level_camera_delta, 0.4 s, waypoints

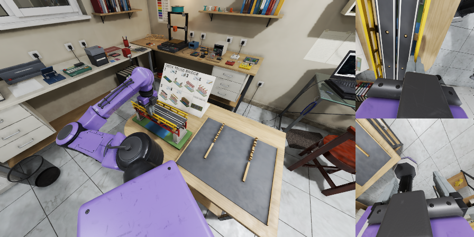R 427 306 -143, 0 100 0, 46 0 -89, 94. L -150 461 480, 0 100 0, -58 0 -82, 5. Head 62 47. Camera 649, 0 73 68, 100 0 0

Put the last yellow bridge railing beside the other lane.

R500500500 L500508500500500500495 E499500
